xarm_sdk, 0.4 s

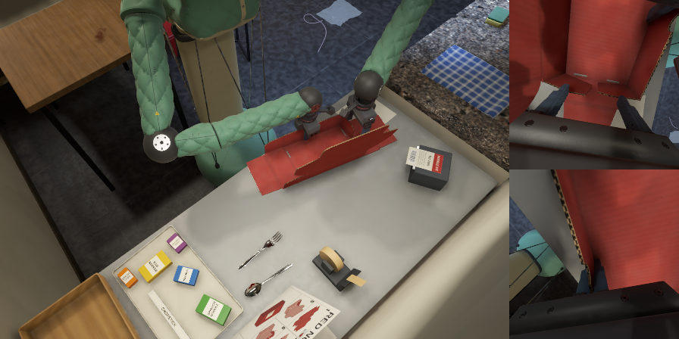R 595 46 17, 0 1 -100, 99 -17 0, 3. L 705 185 91, 2 -1 -100, -98 20 -2, 88. Base. Camera 1206 -504 1151, -45 23 -86, 54 84 -5
right.set_servo_cartesian([594.6, 46.4, 17.3, -179.9, -0.7, 80.4])
right.set_gripper_position(20)
left.set_servo_cartesian([704.7, 185.0, 90.9, -178.9, -0.2, -101.4])
left.set_gripper_position(681)
base.move(0.0, 0.0, 0.0)

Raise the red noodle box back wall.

right.set_servo_cartesian([595.4, 45.7, 4.6, -179.7, -0.3, 80.2])
right.set_gripper_position(4)
left.set_servo_cartesian([695.8, 187.9, 79.0, -179.9, 0.2, -100.9])
left.set_gripper_position(682)
